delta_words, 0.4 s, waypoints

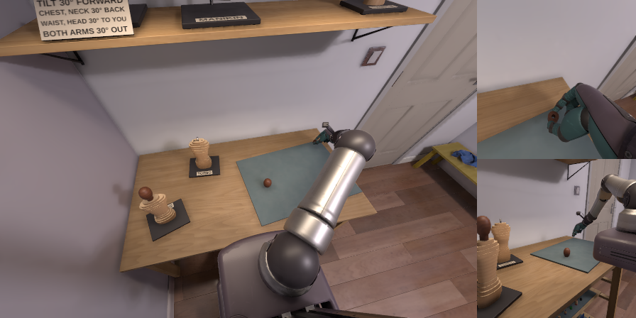R 457 754 729, -40 89 22, 48 0 87, 8, tips 15 30 124, 16 63 126, 7 44 65, -10 41 59, -21 41 53. Base. Camera 806, 0 79 62, 100 0 0

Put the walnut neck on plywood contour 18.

R left 122 up 85 near 28 close 8t501506499i501494498m500500500r500499501l500500500 B500500500
